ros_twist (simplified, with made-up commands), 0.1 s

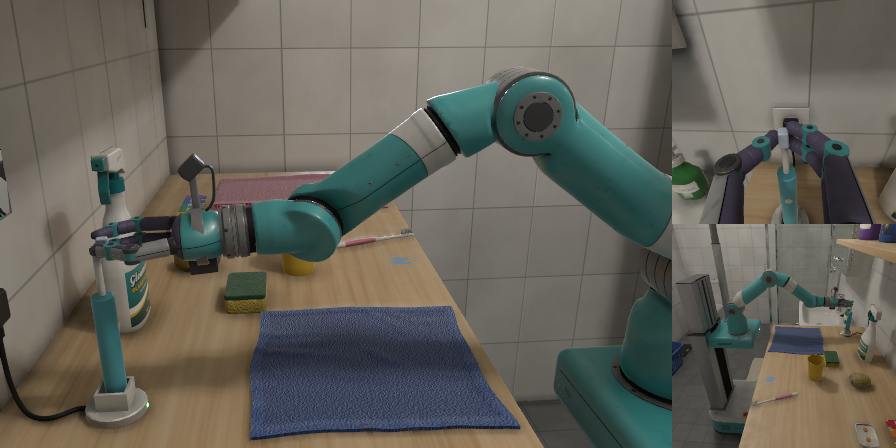R 747 0 210, 99 10 -5, 10 -100 0, 5, tips 0 -10 121, 10 9 123, -10 9 123. Camera 550 626 443, -8 -94 -32, -100 9 0

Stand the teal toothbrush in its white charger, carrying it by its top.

twist: {linear: {x: 0.000, y: 0.000, z: 0.000}, angular: {x: 0.00, y: 0.00, z: 0.00}}
gripper: {position: 0.008}
thumb: {thumb_x: 0.000, thumb_y: -0.012, thumb_z: 0.001}
index: {index_x: 0.000, index_y: 0.031, index_z: 0.000}
middle: {middle_x: 0.000, middle_y: 0.030, middle_z: 0.000}
